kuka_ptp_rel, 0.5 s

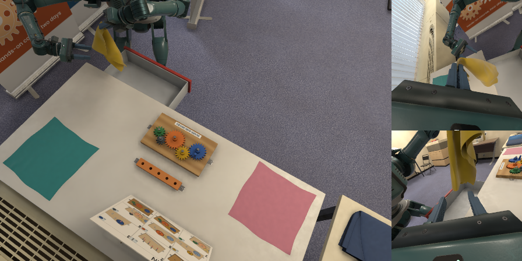R joints 99 69 -101 96 -11 65 -87, 445 -189 980, -5 97 -24, 100 5 0, 52. L joints 113 10 -74 45 -38 88 -110, 502 -56 1191, -20 -81 -56, -39 59 -71, 3. Torso joints 255. Base. Camera 1345 231 1955, -42 8 -90, 6 100 6

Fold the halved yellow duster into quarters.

L: GRIP(5.0)
